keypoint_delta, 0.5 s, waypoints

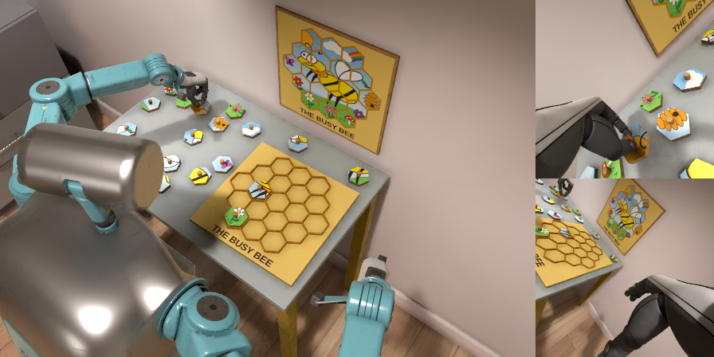R 148 912 383, 0 100 0, 40 0 92, 96, tips 15 -12 123, 21 106 124, 4 106 125. L -270 1044 1085, 0 100 0, -64 0 -77, 0, tips 15 -36 124, 16 -58 126, 6 -44 68. Base. Camera 1104, -4 80 60, 100 5 0

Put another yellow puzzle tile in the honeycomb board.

R500500500500500500500500500 L591479416494500508505500493t501490497i502511496m500500495 B500500500
